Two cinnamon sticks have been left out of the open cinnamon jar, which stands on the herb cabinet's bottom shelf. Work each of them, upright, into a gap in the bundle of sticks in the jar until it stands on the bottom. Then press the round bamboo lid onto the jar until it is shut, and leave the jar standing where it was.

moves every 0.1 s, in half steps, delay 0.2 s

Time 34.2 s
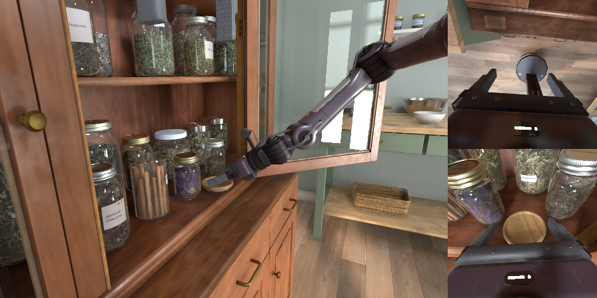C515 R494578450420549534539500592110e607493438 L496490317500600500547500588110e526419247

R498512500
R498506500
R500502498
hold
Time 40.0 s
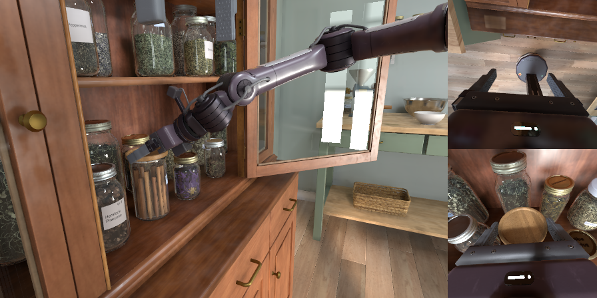C515 R452545410420549534539500592101e573484422 L496490317500600500547500588110e527419247

hold
hold
R502504500
R502510500
R504516500
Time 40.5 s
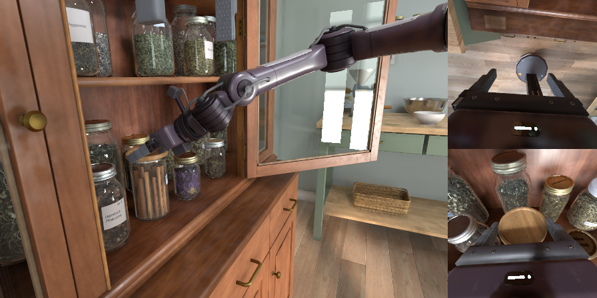C515 R452545410420549534539500592101e573485422 L496490317500600500547500588110e527419247

R504526500
R504536500
R504544500
R504552500
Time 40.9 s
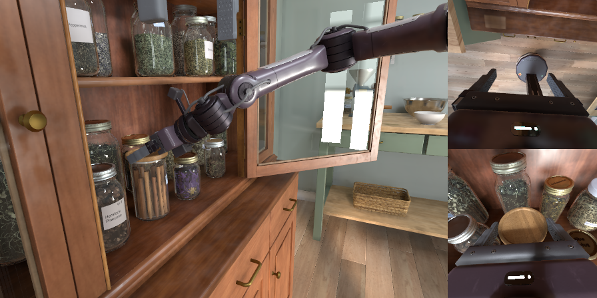C515 R451545410419546535540500592101e573485422 L496490316500600500547500588110e526419248

R504554500
R504542500
hold
hold
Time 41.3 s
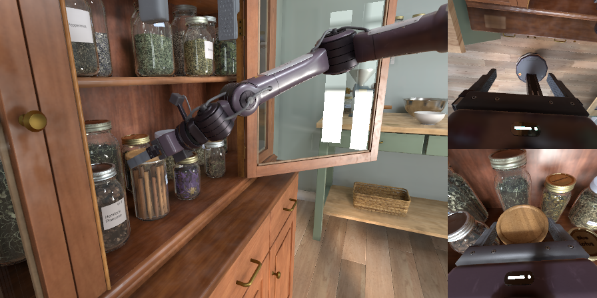C515 R451548410418545535539501592102e572486421 L496490317500600500547500588110e526419248

R506524500
R506516500
R504506500
R504498500500498494510
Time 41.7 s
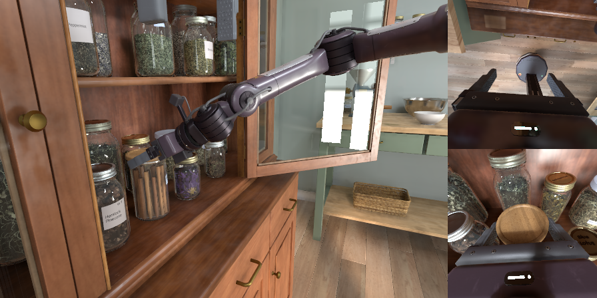C515 R451548410419546535540501592101e572486421 L496490317500600500547500588110e526419248

hold
R506496500
hold
hold
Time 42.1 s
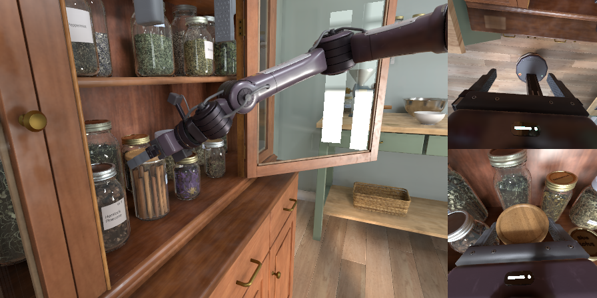C515 R451548410419548534539500592101e573486422 L495490317500600500547500588110e527419247

hold
hold
R506492498
R512484495
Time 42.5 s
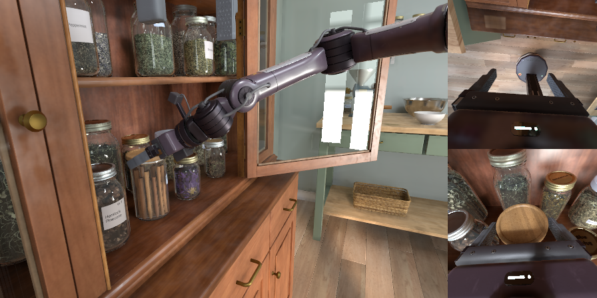C515 R452548410419548534539500592110e573486422 L496490317500600500547500588110e527419247

R526476491
R539470484
R557470477e525482523
R571474472
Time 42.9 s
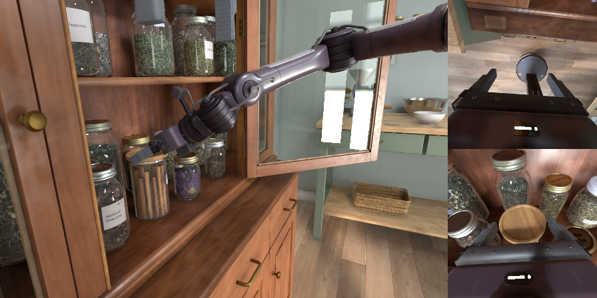C515 R457543408419549534539500592110e576484425 L495490317500600500547500588110e527419247

R580480467
R582484465
R578486468
R570488470
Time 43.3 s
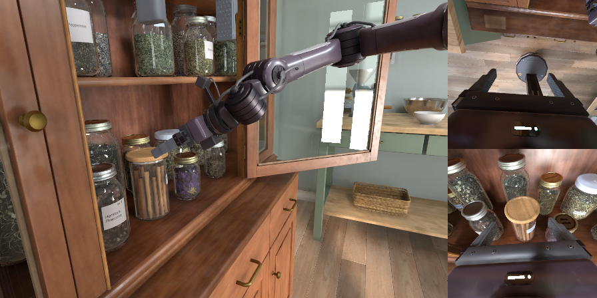C515 R473538401419548534539500592110e585481431 L496490317500600500547500588110e526419247

R551492477
R533496486
R516496493
hold
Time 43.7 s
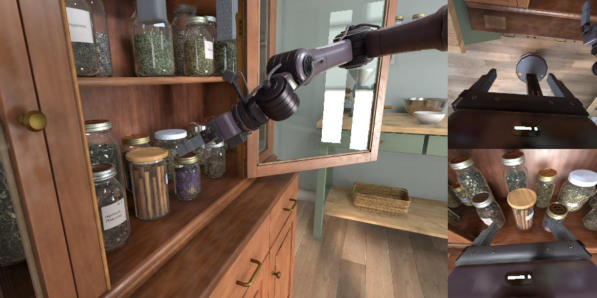C515 R484537396419548534539500592110e590483434 L496490317500600500547500588110e526419247

hold
R502500500
hold
hold
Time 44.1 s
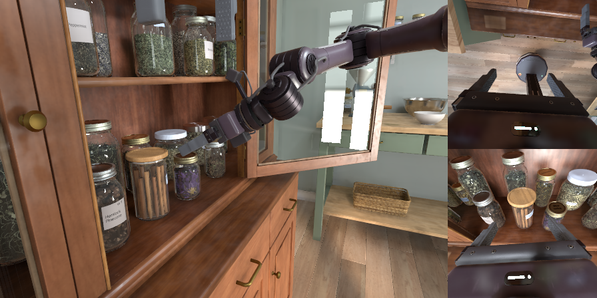C515 R485537396419549534539500592110e590483434 L496490317500600500547500588110e526419247

hold
hold
hold
hold
